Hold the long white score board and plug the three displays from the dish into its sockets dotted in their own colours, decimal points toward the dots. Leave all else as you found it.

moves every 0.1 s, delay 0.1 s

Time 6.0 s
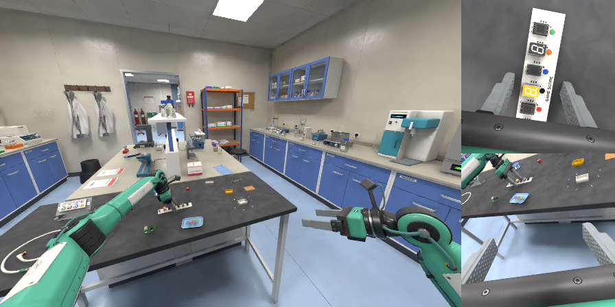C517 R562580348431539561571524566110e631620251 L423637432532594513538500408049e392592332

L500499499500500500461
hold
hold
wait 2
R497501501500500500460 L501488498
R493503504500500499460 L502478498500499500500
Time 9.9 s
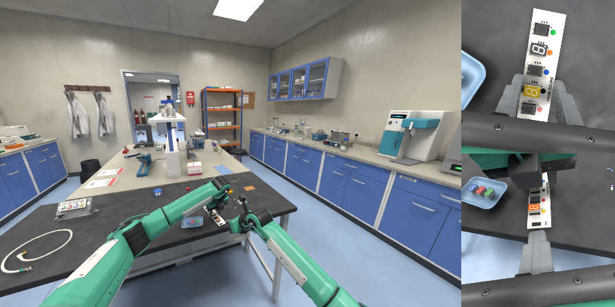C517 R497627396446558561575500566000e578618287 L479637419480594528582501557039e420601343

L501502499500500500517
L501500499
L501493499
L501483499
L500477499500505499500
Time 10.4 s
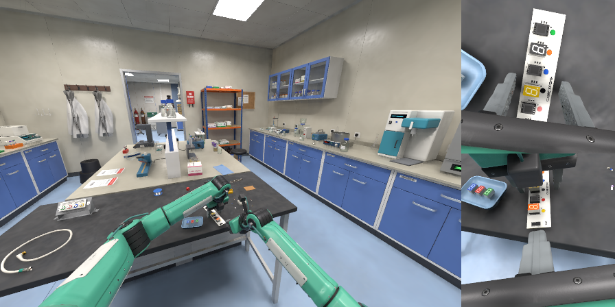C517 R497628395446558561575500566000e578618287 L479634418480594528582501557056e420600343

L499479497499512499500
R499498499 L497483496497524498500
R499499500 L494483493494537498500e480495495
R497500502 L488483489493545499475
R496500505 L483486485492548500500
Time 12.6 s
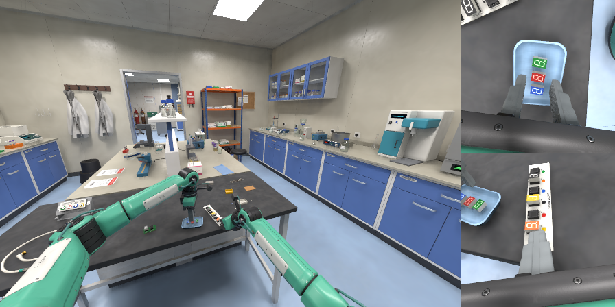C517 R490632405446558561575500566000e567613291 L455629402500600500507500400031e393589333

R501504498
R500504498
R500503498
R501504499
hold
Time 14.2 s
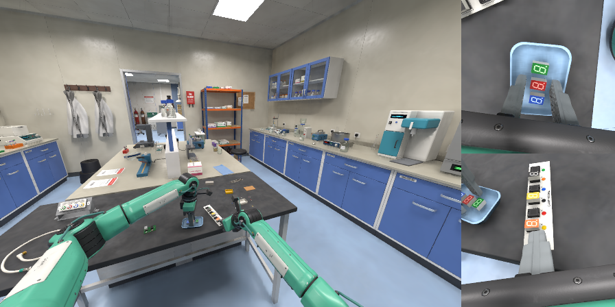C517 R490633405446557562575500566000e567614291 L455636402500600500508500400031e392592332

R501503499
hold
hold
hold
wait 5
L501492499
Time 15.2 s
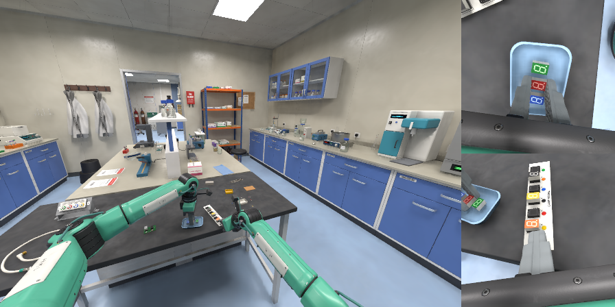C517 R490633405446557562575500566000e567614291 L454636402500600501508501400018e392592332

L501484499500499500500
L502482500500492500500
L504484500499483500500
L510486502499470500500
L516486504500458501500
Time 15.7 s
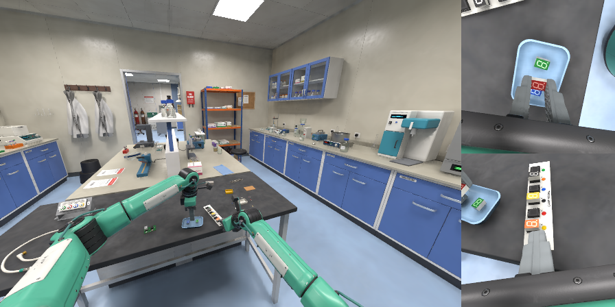C517 R490633405446557562575500566000e567614291 L456628402500600500533500406018e395590334

L522487506500453501500
L526490506500451500500
L528494507500451500500
L529497508501451500500e526497513
L530500508501450500500e526496512
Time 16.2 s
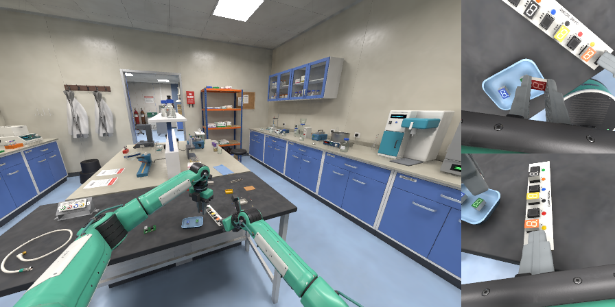C517 R490633405446557562575500566000e567614291 L470624407499600500594501466018e407590341

L528502507500450500500e528502510
L525506506500451500500
L521509505500453500500
L514510503501463500500
L508510501501476500500
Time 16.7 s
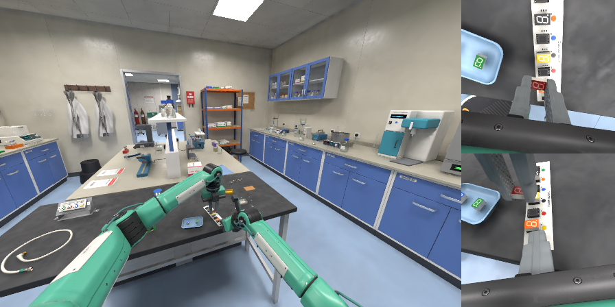C517 R490634405446557562575500566000e566614291 L481628410499600499588501548018e418593344

L503510500500488500500
L501509499
L500505499
hold
L500499499
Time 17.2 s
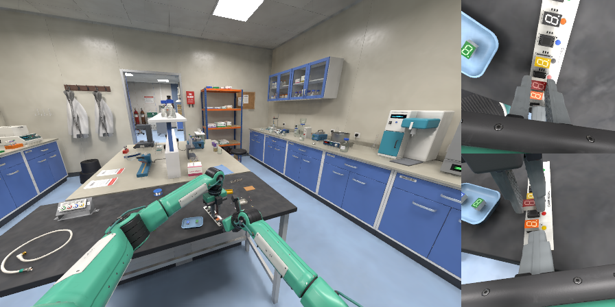C517 R490634405446557562575500566000e567614291 L482632410499600499582501557018e419595344

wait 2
L501500499
L501501500
L501503500
L501504499
L501505498
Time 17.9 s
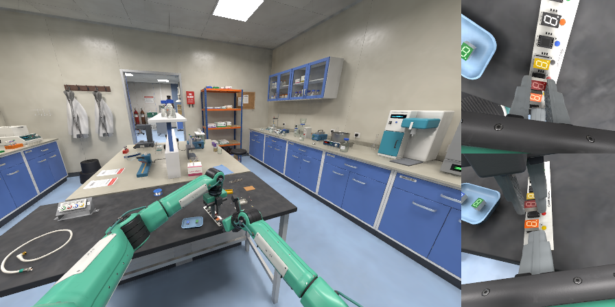C517 R490634405446557562575500566000e567614291 L482634411499600499582501557018e419596344

L500504499
L500505499500499499500
L500506499
R501504499 L500507499
L500509499
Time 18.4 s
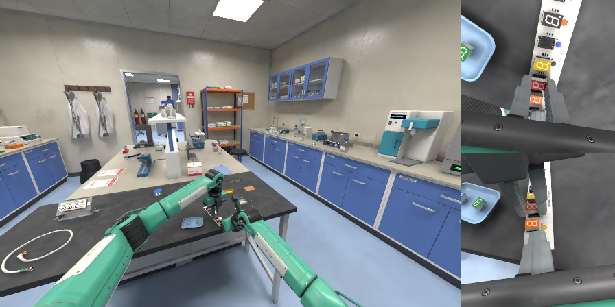C517 R490634405446557562575500566000e567614291 L482635411500600500582500557018e419596344

L500511499
L500512499
L500499500
hold
hold
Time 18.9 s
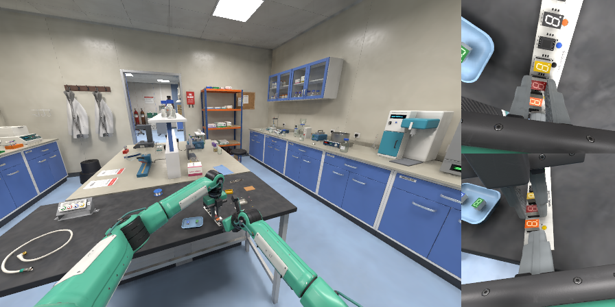C517 R490633405445557562575500566000e566614291 L482635411500600499582501557018e419596344

L501498498501500500500
L501497498
hold
hold
L500497498
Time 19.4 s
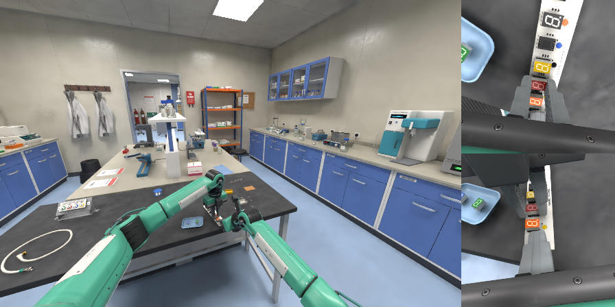C517 R490634405446557562575500566000e567614291 L482635411500600500582500557018e419596344

L500496498
hold
hold
R501503498
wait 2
R501504499 L501501499
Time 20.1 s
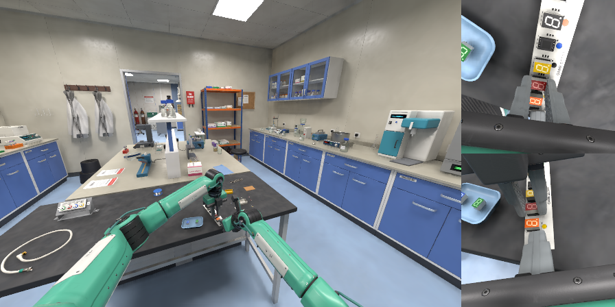C517 R490633405446557562575500566000e567614291 L482634411500600500582500558018e419596344

R501503499 L501503499500500500513
hold
hold
L500499498
L500498499
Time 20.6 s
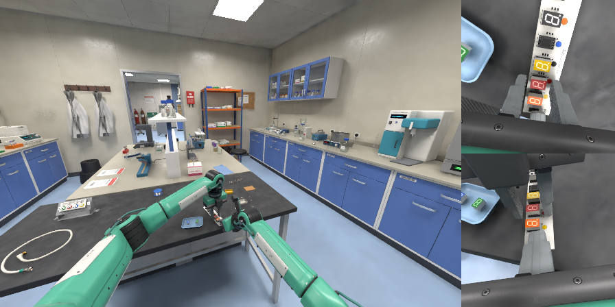C517 R490634405446557562575500566000e567614291 L482635410500600500582500557031e419597344

L500492499
L500486499500501500500
L496485501500508500500
L491486502500518501500
L486486502500531501500
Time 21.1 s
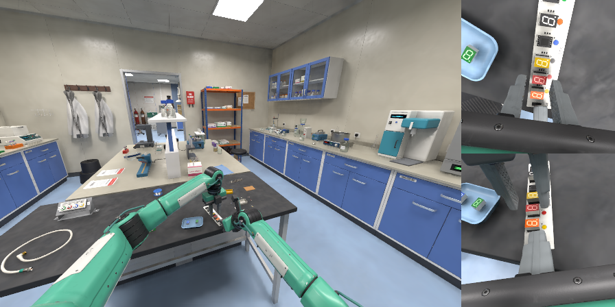C517 R490634405446557562575500566000e567614291 L480629411499600500591501541031e418594344

L483486500500542500500
L478487497500548500500
L476489494500549500500
L475492492500549500500
L476495491500549500500
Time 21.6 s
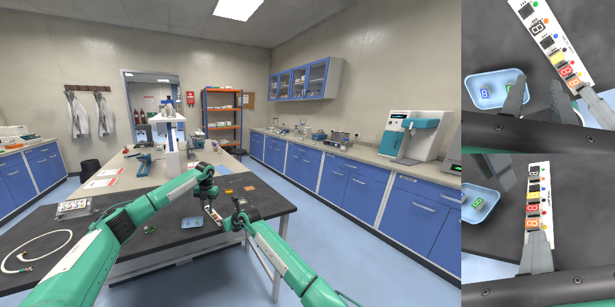C517 R490634405446557562575500566000e567614291 L469624410500600500594500465031e408588342

L478498490500550500500
L480501489500550500500
L484504488500549500500
L489507488500547500500
L497508490500537500500
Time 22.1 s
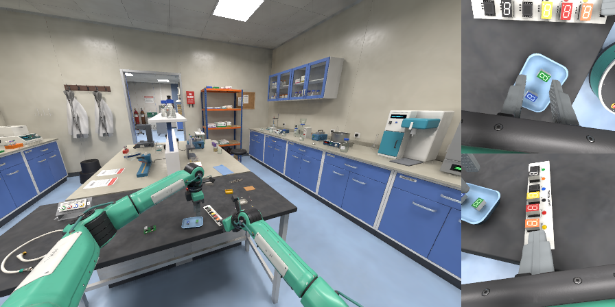C517 R490634405446557562575500566000e567614291 L459626404500600500530500404031e397587336

L502509492500524501500
L503509495500512501500
L501509497
R501504498
L500501499
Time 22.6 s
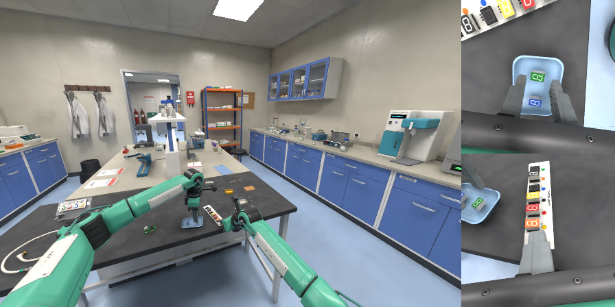C517 R490634405446557562575500566000e567614291 L460631402499600500507500400031e395588335

R501503499
hold
L501500499
L501502499500500499500
L501506499
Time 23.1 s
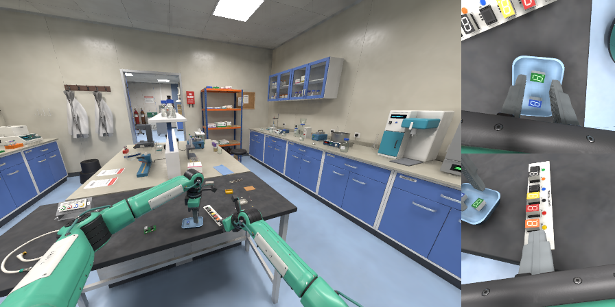C517 R490634405446557562575500566000e567614291 L460631402500600500507500400031e395588335

L501508500
L501509500
L501507499
L500504499
L500501499
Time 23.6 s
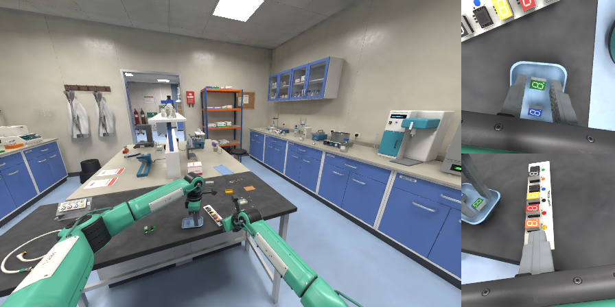C517 R490634405446557562575500566000e567614291 L460636402500600500507500400031e395590335

hold
L501500499500500500469
hold
hold
hold
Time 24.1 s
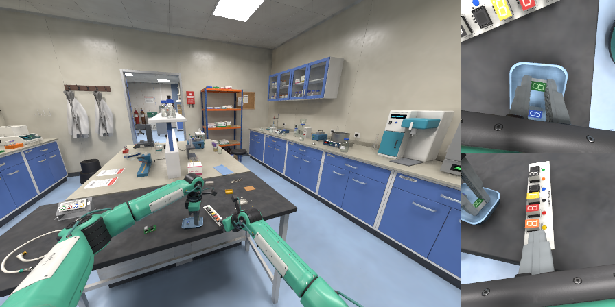C517 R490634405446557562575500566000e567614291 L460636403500600500507500400018e396590335

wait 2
L500491499
L500483499500499500500
L501482500500492500500
L502484503500482500500
L503486508500469500500
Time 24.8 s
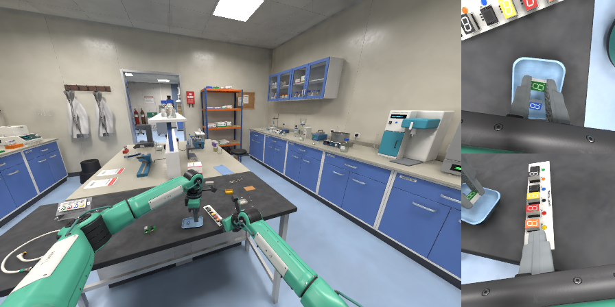C517 R490634405446557562575500566000e567614291 L460630403501600500516500401018e396588336

L505486514500459500500
L507487521500453500500
L508489525500451500500
L508494527500450500500
L508496527500450501500
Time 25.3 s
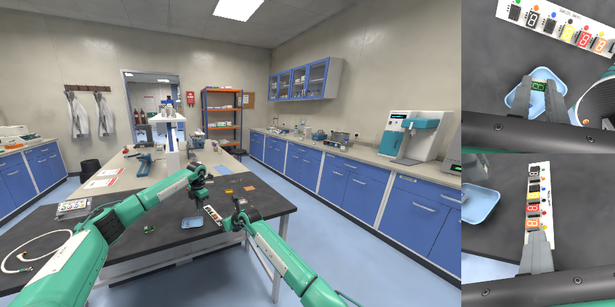C517 R490634405446557562575500566000e567614291 L463624413501600499582499443018e408587342

L508500527500451501500
L509502527501452500500
L508506524501452500500
L506508520501453501500
L504510513501463501500
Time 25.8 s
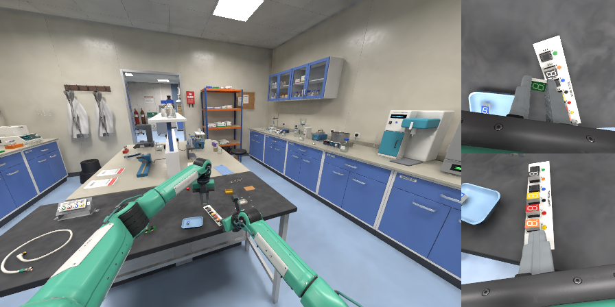C517 R490634405446557562575500566000e567614291 L467626428500600499596500529018e423586347

L503511507501476500500
R501503498 L501511502500488500500
L500509500500496500500
L500505499
hold
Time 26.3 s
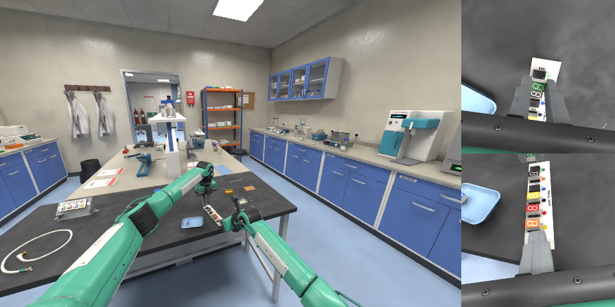C517 R490634405446557562575500566000e567614291 L468632431500600500582500557018e426587348

hold
hold
L501500499
L501501499
L501503499
L501504499
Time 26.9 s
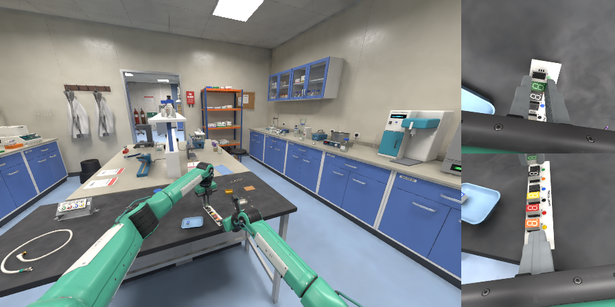C517 R490634405446557562575500566000e567614291 L468633431500600500582500557018e426588348

L501504499
L500504499
L500505498
L500506498
R501504499 L500506498
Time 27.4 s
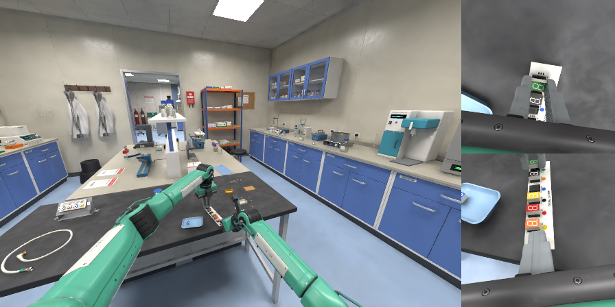C517 R490634405446557562575500566000e567614291 L468635431500600500582500557018e426589348

L500508498
L500509498
L500510498
L500510498
L500500499500500500500
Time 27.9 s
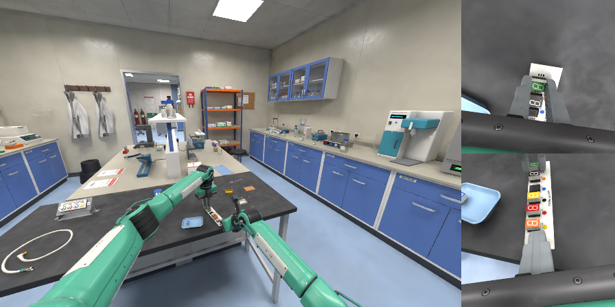C517 R490634405446557562575500566000e566614291 L468636432500600500582500557018e426589348

hold
hold
hold
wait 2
L500499498499500500500
hold
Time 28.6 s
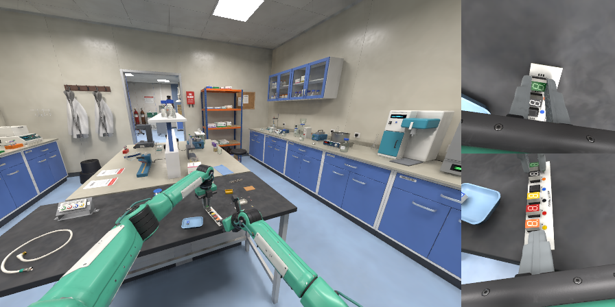C517 R490634405446557562575500566000e567614291 L468636431500600500582500557018e426589348

hold
L500497498
L500496498
hold
R501503498
hold
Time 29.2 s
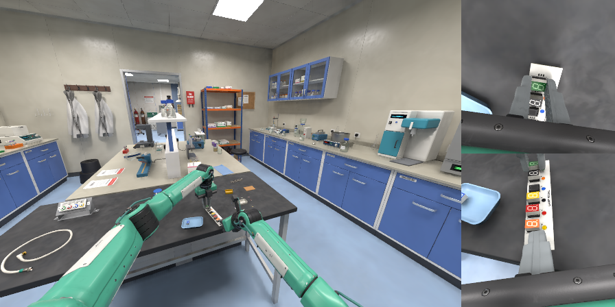C517 R490634405446557562575500566000e567614291 L468635431500600499582500557018e426589347

hold
L501500499
L501501499500500500513
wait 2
L500499498
L500498498
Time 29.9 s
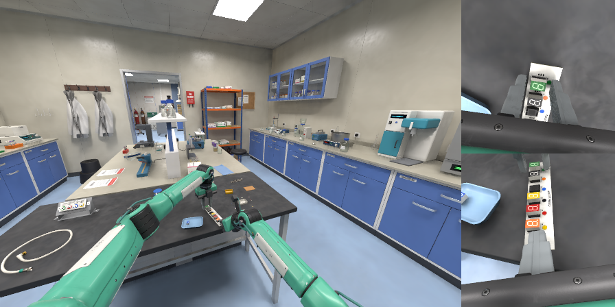C517 R490634405446557562575500566000e567614291 L468636431500600499582500557031e427589348

L500492499
L500486499500501500500
L499483497501508500500
L498484494501517500500
L494484488500531500500
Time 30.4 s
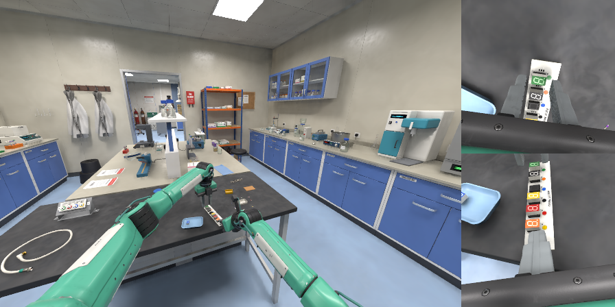C517 R490634405446557562575500566000e567614291 L467630430500600500588500547031e424587347

L489485481500542501500
L485487476500548501500
L483490472500549500500
L483493470500549500500
L482496469500549500500
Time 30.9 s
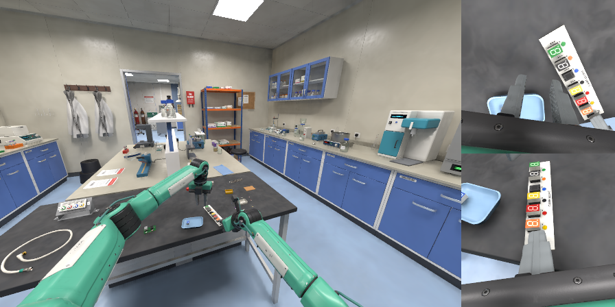C517 R490634405446557562575500566000e567614291 L461624419500600501596501473031e407586342

L482499469499550500500
L482501470499549500500
L484504473500549501500
L486506477500546501500
L490509482499537500500
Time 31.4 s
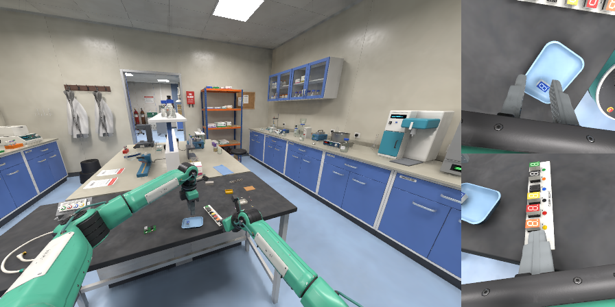C517 R490634405446557562575500566000e567614291 L451626404499600501530501405031e391585333

R502504499 L494510488499525500500
L498510494500512500500
L500509498500504500500
L500506500
hold
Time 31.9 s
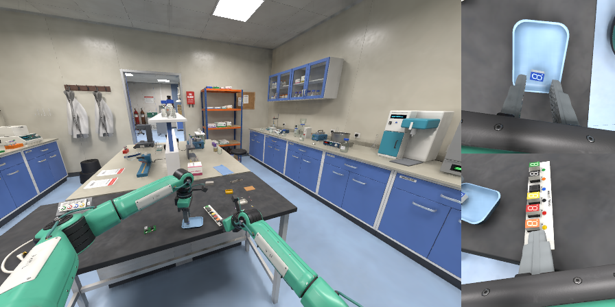C517 R490634405446557562575500566000e567614291 L449631401500600500507500400031e388586331

hold
hold
R501503498 L501502499
L501505499499500500500
R501504499 L501508499
L500509499
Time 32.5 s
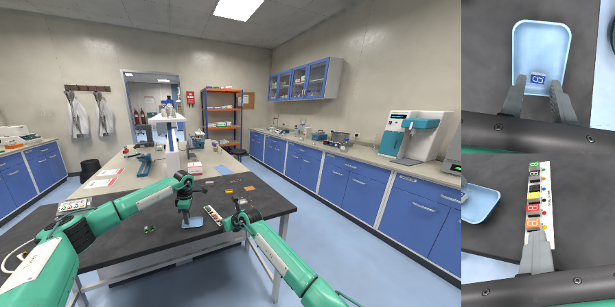C517 R490634405446557562575500566000e567614291 L449633401500600499507499400031e388587331

L500507499
R501503498 L500504499
L501502499
hold
hold
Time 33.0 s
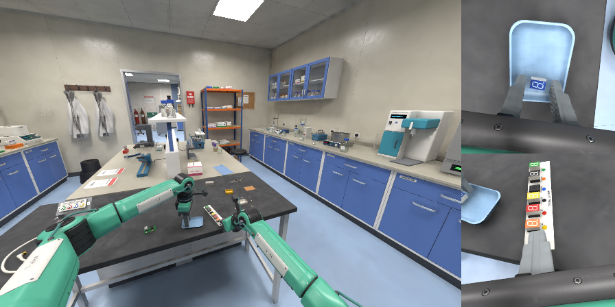C517 R490634405446557562575500566000e567614291 L449636401500600499507499400031e388587330

L501498499501500500469
hold
L500499499500500500500
R501504499
hold
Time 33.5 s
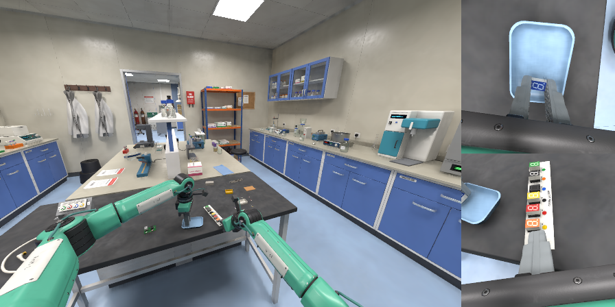C517 R490634405446557562575500566000e567614291 L449636401500600500507500400018e388587330

R501503499
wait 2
L501491499
L501484499500499500500
L502482500500492500500
L504484502500482500500
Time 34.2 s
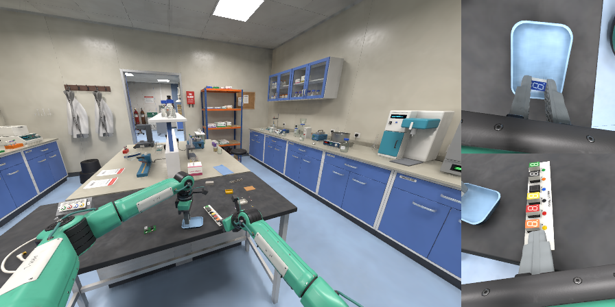C517 R490634405446557562575500566000e567614291 L449632401500600500509500400018e388586331

L509485506500469500500
L515485510500458500500
L520487514500452500500
L524490517500451500500
L526494519500451500500
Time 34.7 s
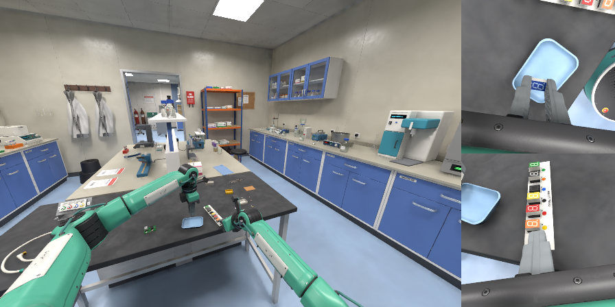C517 R490634405446557562575500566000e567614291 L458624407500600499576499436018e398586337

L526497519500451500500
L526499519501451500500
L525502518501451500500
L523505516501451500500
L520508514500453500500
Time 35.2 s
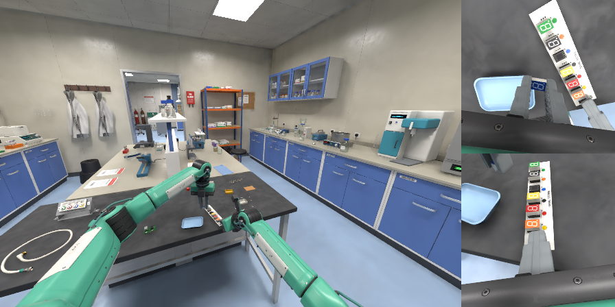C517 R490634405446557562575500566000e567614291 L470625417500600500599500512018e415588345

L514510509500463500500
L508511505500475500500
L503511501501488500500
L501509500501496500500
L500505499
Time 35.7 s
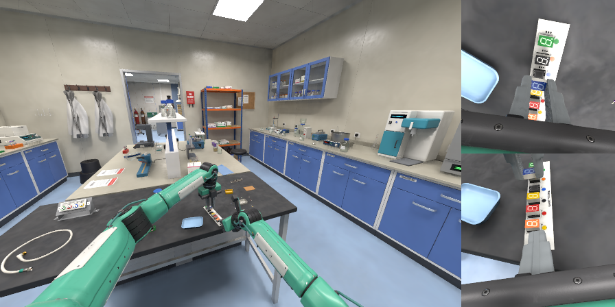C517 R490634405446557562575500566000e567614291 L475630421500600500582500557018e420590346

hold
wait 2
L500499499
L501500499
L501502500500501500500
L501504499
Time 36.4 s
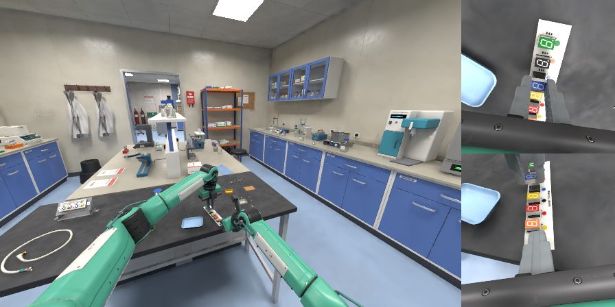C517 R490634405446557562575500566000e567614291 L475632421500600500582500557018e421591346

L500504499
L500504499
L500504499
L500504499
L500505499
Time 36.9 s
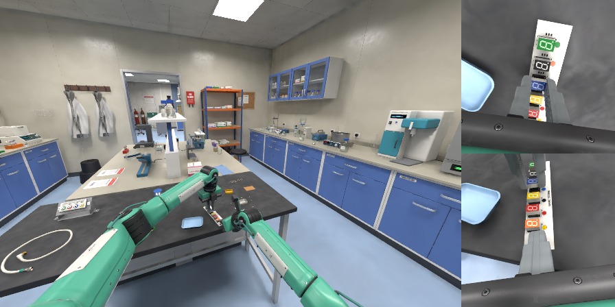C517 R490634405446557562575500566000e567614291 L475634421500600500582500557018e421592346

L500506499
R501504499 L500507499
L500508499
L500509499
R501504499 L500510499
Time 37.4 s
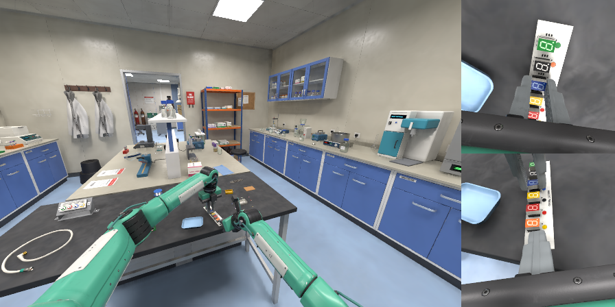C517 R490634405446557562575500566000e566614291 L475635422501600501582499557018e421592346

L500511499
L500500500500500500500
L500500499
hold
hold
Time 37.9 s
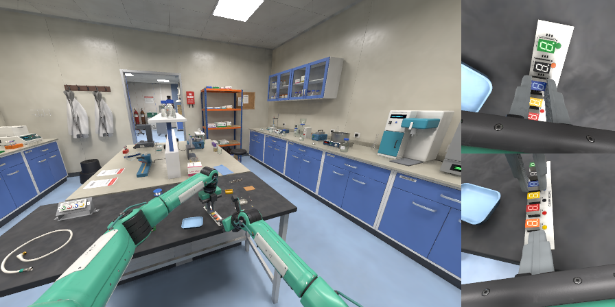C517 R490634405446557562575500566000e567614291 L475635421501600500582499557018e421592345

hold
hold
L500498498
L500497498
hold
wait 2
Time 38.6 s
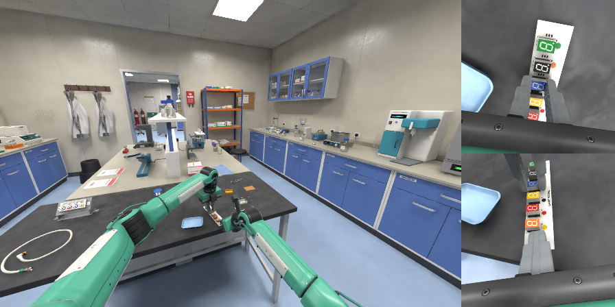C517 R490634405446557562575500566000e567614291 L475635421500600501582499557018e420592345

R501502498 L501498499499500500538
R502499498 L501498499500500501500
R503491497 L501498499503500502500
R505482494 L501498499506500504500
R512471485 L502498499509500506500
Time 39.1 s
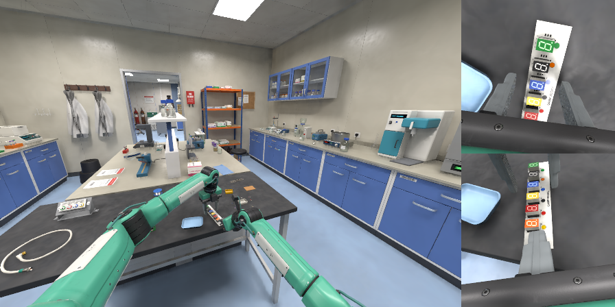C517 R491630403446557561575500566000e569613291 L475635421497600504582500557056e420592345

R521464476 L503499500511500508500
R527465470 L504500501512500509500
R529469467500500501540 L503501501512500509500
R530473465500500500540 L501502501510500507500
R529476465500500500540 L499501500507500505500
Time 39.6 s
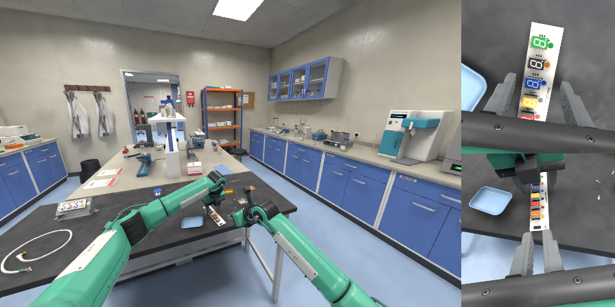C517 R506612387446557562575499566045e588615286 L476636422482595525582500557056e418592344

R523482472500499500540 L499500499504500503500
R516489481500499500540
R508494490500500500536
hold
L500499499
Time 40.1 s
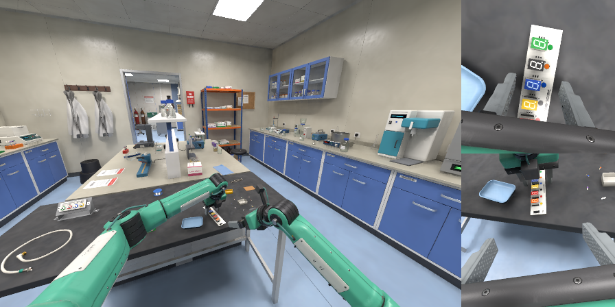C517 R511609380446557562575500566110e597616282 L476636422480594527582501557056e418593344

hold
hold
R501499498 L500501498501500500500
L500503498
L499503499
hold
